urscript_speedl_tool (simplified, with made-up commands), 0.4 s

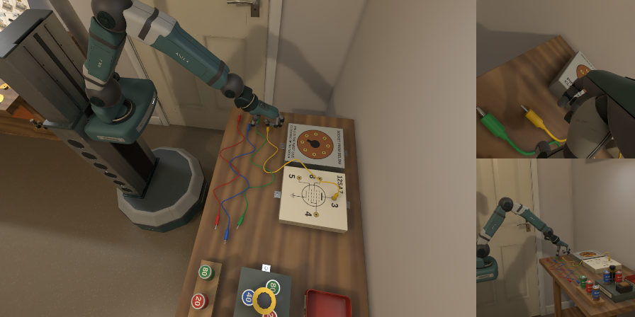R 73 723 577, 3 100 -4, 99 -3 -11, 38, tips 15 10 114, 15 83 115, 7 44 74. Base. Camera 1556, -5 85 52, 100 5 0

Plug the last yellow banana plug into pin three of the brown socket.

speedl(in_tool([0.016, 0.010, 0.031, 0.00, 0.01, -0.01]), a=5)
rq_move(183)
set_thumb([0.001, 0.017, -0.014])
set_index([0.001, -0.016, -0.011])
set_middle([0.000, 0.000, 0.000])
set_base([0.000, 0.000, 0.000])
